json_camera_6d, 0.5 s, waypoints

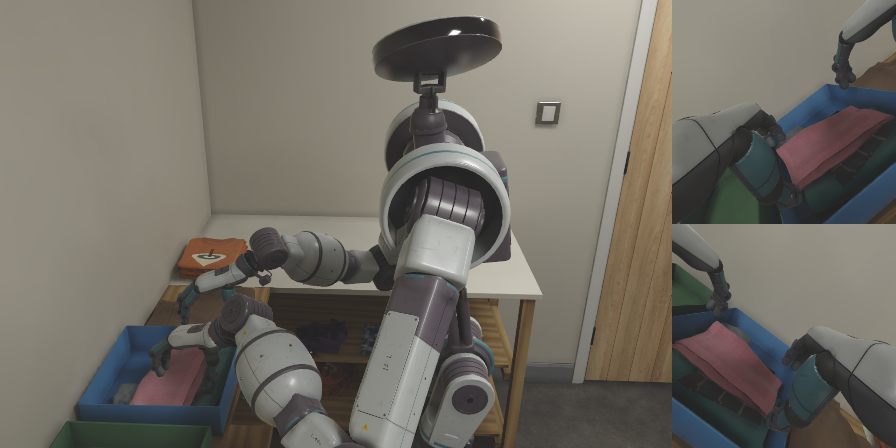R -334 247 1606, -25 89 37, -96 -19 -20, 86, tips 21 5 154, 30 111 155, 6 111 155. L -341 339 1412, -23 86 45, 95 31 -10, 86, tips 21 -5 153, 30 -112 155, 6 -112 154. Base. Camera 1815, 0 -91 -41
{"right": {"position": [-0.334, 0.247, 1.606], "rotation": [0.107, 0.405, -0.908, -0.962, -0.189, -0.197], "gripper": 0.086, "thumb": [0.021, 0.005, 0.154], "index": [0.030, 0.111, 0.155], "middle": [0.006, 0.111, 0.155]}, "left": {"position": [-0.341, 0.339, 1.412], "rotation": [0.221, -0.400, 0.889, 0.947, 0.307, -0.097], "gripper": 0.086, "thumb": [0.021, -0.005, 0.153], "index": [0.030, -0.112, 0.155], "middle": [0.006, -0.112, 0.154]}, "base": [0.000, 0.000, 0.000]}

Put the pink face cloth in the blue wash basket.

{"right": {"position": [-0.331, 0.209, 1.599], "rotation": [0.157, 0.404, -0.901, -0.935, -0.232, -0.267], "gripper": 0.119, "thumb": [0.021, -0.014, 0.152], "index": [0.030, 0.129, 0.154], "middle": [0.006, 0.130, 0.155]}, "left": {"position": [-0.339, 0.305, 1.387], "rotation": [0.265, -0.396, 0.879, 0.918, 0.383, -0.104], "gripper": 0.119, "thumb": [0.022, 0.013, 0.151], "index": [0.030, -0.130, 0.154], "middle": [0.006, -0.131, 0.154]}, "base": [0.000, 0.000, 0.000]}
